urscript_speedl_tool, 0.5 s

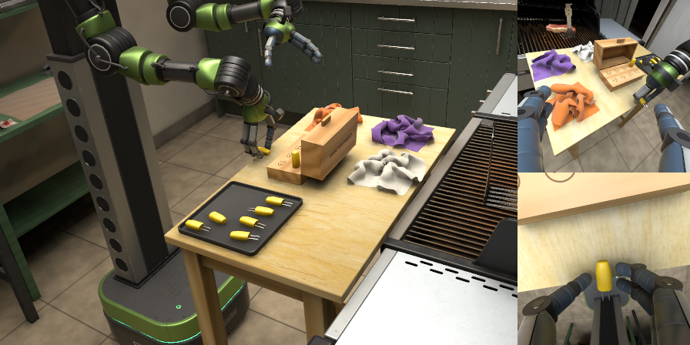R -66 669 1259, 0 100 0, -62 0 -79, 30, tips 0 -24 145, 12 23 147, -12 23 146. L 38 510 1456, 26 50 -83, -93 -12 -36, 126, tips 0 75 145, 12 -74 147, -12 -74 147. Base. Camera 687, -6 51 86, 99 11 0

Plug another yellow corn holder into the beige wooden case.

speedl(in_tool([0.000, 0.000, 0.000, 0.00, 0.00, 0.00]), a=5) # right
rq_move(216) # right
set_thumb([0.000, 0.010, 0.000]) # right
set_index([0.000, -0.009, 0.001]) # right
set_middle([0.000, -0.009, 0.000]) # right
speedl(in_tool([0.000, 0.000, 0.000, 0.00, 0.00, 0.00]), a=5) # left
rq_move(0) # left
set_thumb([0.000, 0.000, 0.000]) # left
set_index([0.000, 0.000, 0.000]) # left
set_middle([0.000, 0.000, 0.000]) # left
set_base([0.000, 0.000, 0.000])
